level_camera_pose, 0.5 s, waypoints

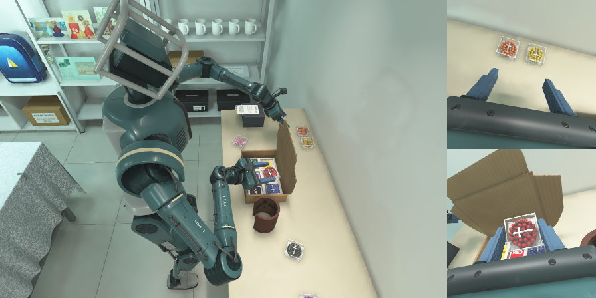R 176 796 622, 90 29 33, 29 18 -94, 57. L 302 837 971, 67 74 -1, 2 -3 -100, 79. Base. Camera 960, 0 73 68, 100 0 0
R544699406590529533529518406057 L575709493567574499502497400079 B500500500

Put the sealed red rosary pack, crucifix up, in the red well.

R537721428571571501503498400047 L602721480571571496495500400079
